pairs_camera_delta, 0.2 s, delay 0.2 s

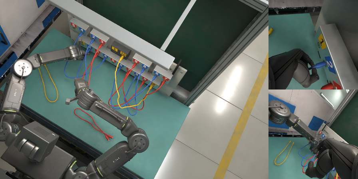R -289 -4 1407, -35 25 90, -13 -97 22, 14, tips 14 21 90, 14 58 91, 5 37 62, -8 34 55, -18 33 50. L -286 -219 1768, 70 4 71, 71 11 -70, 0, tips 15 -31 90, 16 -44 91, 6 -38 53, -8 -37 46, -19 -35 43. Base. Camera 1710, 13 -37 -92

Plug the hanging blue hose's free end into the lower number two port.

R: position x=-13 y=+16 z=+47 rotation rx=+0.9 ry=-2.0 rz=-11.4 grip=+1 thumb thumb_x=+0 thumb_y=+0 thumb_z=+0 index index_x=+0 index_y=+0 index_z=+0 middle middle_x=+0 middle_y=+0 middle_z=-1 ring ring_x=+0 ring_y=+0 ring_z=-1 little little_x=+0 little_y=+0 little_z=+0 | L: position x=-1 y=+0 z=-1 grip=+15 thumb thumb_x=-1 thumb_y=+11 thumb_z=+2 index index_x=-2 index_y=-16 index_z=+1 middle middle_x=+0 middle_y=+0 middle_z=+8 ring ring_x=+0 ring_y=+3 ring_z=+9 little little_x=+2 little_y=+2 little_z=+7 | base forward=+0 left=+0 turn_left=+0.0
